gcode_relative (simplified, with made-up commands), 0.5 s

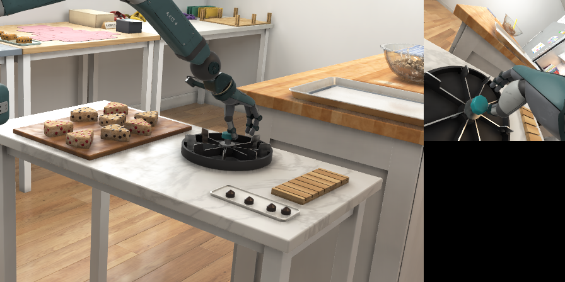R 666 -431 68, 11 -8 -99, 79 -59 14, 39, tips 8 24 123, 24 78 126, 6 78 125. Base. Camera -881 -835 534, 91 28 -30, 32 -94 8

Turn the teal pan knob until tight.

G91 G1 X9.2 Y22.0 Z-0.2 A-0.1 B0.0 C1.9 S50.9
M100 (thumb) 7.2 -5.3 0.6
